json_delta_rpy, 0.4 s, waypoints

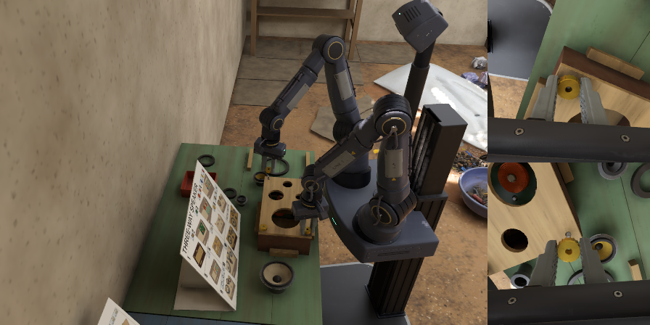R 385 -154 148, 1 -1 -100, 85 -53 1, 24. L 303 140 113, -1 1 -100, 100 9 -1, 24. Base. Camera 655 1145 1209, -10 -78 -61, -99 13 1

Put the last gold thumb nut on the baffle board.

{"right": {"position": {"x": 1.5, "y": 2.0, "z": -27.4}, "rotation": {"roll": -5.7, "pitch": 3.5, "yaw": -0.2}, "grip": 0.00}, "left": {"position": {"x": 1.1, "y": -0.2, "z": -1.8}, "rotation": {"roll": -0.1, "pitch": -0.1, "yaw": 0.0}, "grip": 0.00}}
